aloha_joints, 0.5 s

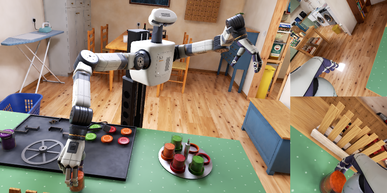R joints 11 99 -42 63 93 -34 32, 383 -829 71, 0 0 -100, 58 -81 0, 48, tips 15 14 124, 24 77 125, 7 77 125, -9 40 59, -21 39 54. L joints 110 6 -71 65 68 -98 54, 630 -21 414, 0 0 -100, -100 0 0, 96, tips 15 12 123, 21 -106 124, 4 -106 125, -13 -107 122, -28 -104 102. Torso joints 616. Base. Camera 920 -1146 684, -57 71 -42, 75 65 9
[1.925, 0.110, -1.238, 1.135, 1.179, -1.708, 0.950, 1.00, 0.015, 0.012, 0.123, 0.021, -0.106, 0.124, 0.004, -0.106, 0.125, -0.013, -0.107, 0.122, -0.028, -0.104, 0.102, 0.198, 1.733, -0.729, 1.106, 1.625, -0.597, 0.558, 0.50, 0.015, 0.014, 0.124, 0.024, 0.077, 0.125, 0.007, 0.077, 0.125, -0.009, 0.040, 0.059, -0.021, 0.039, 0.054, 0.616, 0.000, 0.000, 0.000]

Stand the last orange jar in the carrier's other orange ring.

[1.927, 0.112, -1.237, 1.137, 1.180, -1.710, 0.950, 1.00, 0.015, 0.012, 0.123, 0.021, -0.106, 0.124, 0.004, -0.106, 0.125, -0.013, -0.107, 0.122, -0.028, -0.104, 0.102, 0.107, 1.931, -0.633, 1.547, 1.341, -0.677, 1.112, 0.35, 0.017, 0.036, 0.120, 0.023, 0.066, 0.124, 0.006, 0.066, 0.122, -0.010, 0.041, 0.057, -0.021, 0.041, 0.051, 0.615, 0.000, 0.000, 0.000]
